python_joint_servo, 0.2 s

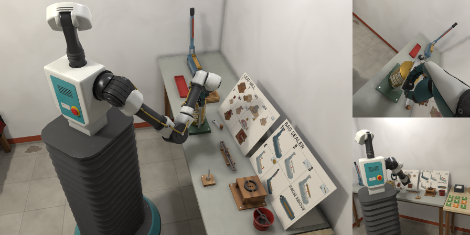R joints 24 30 102 56 -94 -33, 497 -306 222, 0 -2 -100, 67 74 -1, 25, tips 15 26 124, 24 66 126, 6 67 125, -10 40 66, -22 39 59. Torso joints 429. Base. Camera -682 -882 1215, 65 40 -65, 53 -85 0
arm.servo_j([0.415, 0.530, 1.782, 0.980, -1.644, -0.581])
arm.gripper.move(0.025)
arm.move_thumb(0.015, 0.026, 0.124)
arm.move_index(0.024, 0.066, 0.126)
arm.move_middle(0.006, 0.067, 0.125)
arm.move_ring(-0.010, 0.040, 0.066)
arm.move_little(-0.022, 0.039, 0.059)
torso.move(0.429)
base.move(0.000, 0.000, 0.000)

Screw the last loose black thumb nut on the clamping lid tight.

arm.servo_j([0.365, 0.531, 1.848, 0.898, -1.582, -0.406])
arm.gripper.move(0.009)
arm.move_thumb(0.015, 0.030, 0.124)
arm.move_index(0.024, 0.065, 0.125)
arm.move_middle(0.006, 0.066, 0.125)
arm.move_ring(-0.010, 0.041, 0.066)
arm.move_little(-0.021, 0.039, 0.059)
